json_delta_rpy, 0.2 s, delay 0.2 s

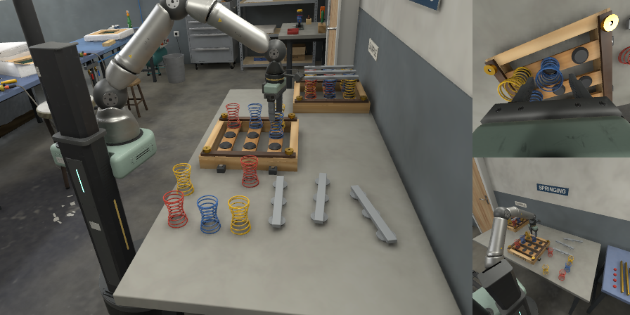R 298 -520 145, 0 0 -100, -100 0 0, 70. Base. Camera -841 -911 628, 79 39 -48, 41 -91 -6

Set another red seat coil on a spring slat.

{"arm": {"position": {"x": -46.2, "y": 0.0, "z": 2.4}, "grip": 0.67}}
